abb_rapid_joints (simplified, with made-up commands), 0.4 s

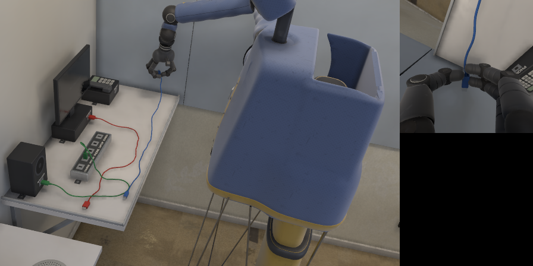R joints 91 83 -111 92 -64 -12 67, 623 -808 148, 13 -17 -98, 85 53 2, 4, tips 0 -16 158, 15 6 159, -15 14 160. Torso joints 905. Base. Camera 26 1228 1289, 14 -81 -57, -96 -25 13
MoveAbsJ [91.1,82.9,-110.6,92.3,-64.3,-12.0,66.9], v10, fine, tool0;
g_MoveTo 3.5;
Set_thumb [0.0,-15.8,158.4];
Set_index [15.2,6.0,158.6];
Set_middle [-15.2,14.4,160.5];
Set_torso [904.9];
Set_base [0.0,0.0,0.0];

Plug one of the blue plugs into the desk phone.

MoveAbsJ [94.4,82.7,-106.5,95.3,-67.6,-16.5,52.7], v300, fine, tool0;
g_MoveTo 0.0;
Set_thumb [0.0,3.3,146.4];
Set_index [15.2,-7.2,150.5];
Set_middle [-15.2,-4.6,150.4];
